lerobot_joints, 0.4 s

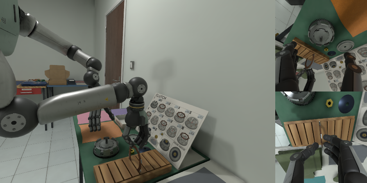R joints 14 1 -8 91 11 -103 -3, 548 -198 140, 3 0 -100, 100 0 3, 13, tips 0 -16 145, 23 15 146, 0 15 147, -23 15 147. L joints 65 28 -95 104 -55 -33 13, 472 7 153, 23 -28 -93, 77 64 0, 126, tips 0 76 145, 23 -74 146, 0 -74 146, -23 -74 147. Torso joints 925. Base. Camera 296 -658 458, 46 86 -19, 89 -46 7
{"right_j1.pos": 14.1, "right_j2.pos": 0.8, "right_j3.pos": -8.5, "right_j4.pos": 91.2, "right_j5.pos": 11.0, "right_j6.pos": -103.2, "right_j7.pos": -2.8, "right_grip.pos": 10, "right_thumb_x.pos": 0.0, "right_thumb_y.pos": -15.8, "right_thumb_z.pos": 144.6, "right_index_x.pos": 23.0, "right_index_y.pos": 14.6, "right_index_z.pos": 146.5, "right_middle_x.pos": 0.0, "right_middle_y.pos": 14.9, "right_middle_z.pos": 146.8, "right_ring_x.pos": -23.0, "right_ring_y.pos": 14.7, "right_ring_z.pos": 146.5, "left_j1.pos": 64.8, "left_j2.pos": 28.4, "left_j3.pos": -95.3, "left_j4.pos": 104.3, "left_j5.pos": -55.1, "left_j6.pos": -32.6, "left_j7.pos": 12.9, "left_grip.pos": 100, "left_thumb_x.pos": 0.0, "left_thumb_y.pos": 75.7, "left_thumb_z.pos": 144.5, "left_index_x.pos": 23.0, "left_index_y.pos": -74.0, "left_index_z.pos": 146.4, "left_middle_x.pos": 0.0, "left_middle_y.pos": -74.3, "left_middle_z.pos": 146.5, "left_ring_x.pos": -23.0, "left_ring_y.pos": -74.2, "left_ring_z.pos": 146.7, "t1.pos": 925.0, "forward.pos": 0.0, "left.pos": 0.0, "turn_left.pos": 0.0}

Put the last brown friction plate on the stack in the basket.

{"right_j1.pos": 13.7, "right_j2.pos": 0.6, "right_j3.pos": -8.1, "right_j4.pos": 90.8, "right_j5.pos": 11.0, "right_j6.pos": -101.8, "right_j7.pos": -3.0, "right_grip.pos": 11, "right_thumb_x.pos": 0.0, "right_thumb_y.pos": -16.2, "right_thumb_z.pos": 144.7, "right_index_x.pos": 23.0, "right_index_y.pos": 14.4, "right_index_z.pos": 146.7, "right_middle_x.pos": 0.0, "right_middle_y.pos": 14.9, "right_middle_z.pos": 146.9, "right_ring_x.pos": -23.0, "right_ring_y.pos": 15.0, "right_ring_z.pos": 146.2, "left_j1.pos": 57.1, "left_j2.pos": 42.4, "left_j3.pos": -97.6, "left_j4.pos": 114.6, "left_j5.pos": -24.1, "left_j6.pos": -37.2, "left_j7.pos": -9.6, "left_grip.pos": 100, "left_thumb_x.pos": 0.0, "left_thumb_y.pos": 75.6, "left_thumb_z.pos": 144.6, "left_index_x.pos": 23.0, "left_index_y.pos": -73.5, "left_index_z.pos": 146.7, "left_middle_x.pos": 0.0, "left_middle_y.pos": -73.5, "left_middle_z.pos": 146.5, "left_ring_x.pos": -23.0, "left_ring_y.pos": -74.4, "left_ring_z.pos": 146.9, "t1.pos": 925.0, "forward.pos": 0.0, "left.pos": 0.0, "turn_left.pos": 0.0}
